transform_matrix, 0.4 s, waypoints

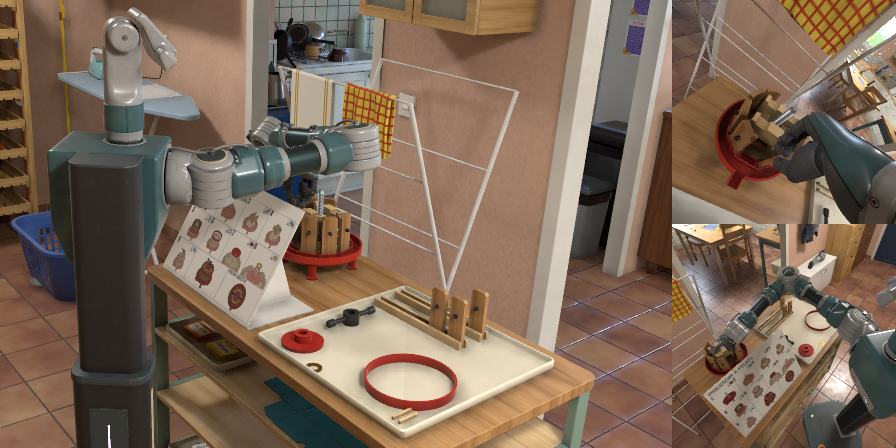R 554 -327 199, -1 0 -100, 61 -79 -1, 5, tips 15 36 124, 24 55 126, 6 57 125, -10 41 61, -21 40 56. Base. Camera -1501 -371 903, 94 -3 -35, -1 -100 5
matrix: 0.794 0.608 -0.009 0.554 0.608 -0.794 0.001 -0.327 -0.007 -0.006 -1.000 0.199; gripper: 0.005; thumb: 0.015 0.036 0.124; index: 0.024 0.055 0.126; middle: 0.006 0.057 0.125; ring: -0.010 0.041 0.061; little: -0.021 0.040 0.056
base: 0.000 0.000 0.000

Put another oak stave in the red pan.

matrix: 0.789 0.614 -0.008 0.470 0.614 -0.789 0.002 -0.435 -0.005 -0.007 -1.000 0.203; gripper: 0.040; thumb: 0.015 0.019 0.124; index: 0.024 0.074 0.125; middle: 0.006 0.075 0.125; ring: -0.010 0.041 0.065; little: -0.021 0.040 0.058
